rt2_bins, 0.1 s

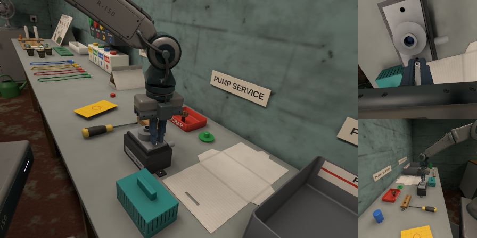R 534 -46 103, 0 0 -100, 99 13 0, 9. Base. Camera 403 -480 400, 35 82 -46, 93 -35 10

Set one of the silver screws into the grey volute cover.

0 128 128 127 130 128 140 255 128 128 128
